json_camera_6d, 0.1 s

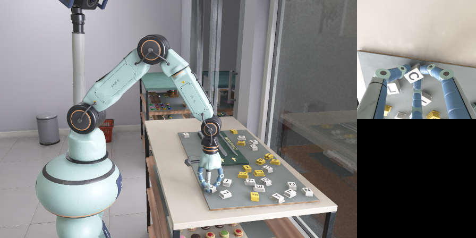R 120 265 1236, -1 95 31, 22 -30 93, 26, tips 0 -22 147, 15 8 146, -19 13 147. Base. Camera 658, 1 -95 -31
{"arm": {"position": [0.120, 0.265, 1.236], "rotation": [-0.976, -0.075, 0.203, 0.216, -0.301, 0.929], "gripper": 0.026, "thumb": [0.000, -0.022, 0.147], "index": [0.015, 0.008, 0.146], "middle": [-0.019, 0.013, 0.147]}, "base": [0.000, 0.000, 0.000]}

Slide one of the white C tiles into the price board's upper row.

{"arm": {"position": [0.120, 0.263, 1.236], "rotation": [-0.976, -0.075, 0.203, 0.216, -0.301, 0.929], "gripper": 0.011, "thumb": [0.000, -0.017, 0.145], "index": [0.014, 0.008, 0.145], "middle": [-0.014, 0.007, 0.144]}, "base": [0.000, 0.000, 0.000]}
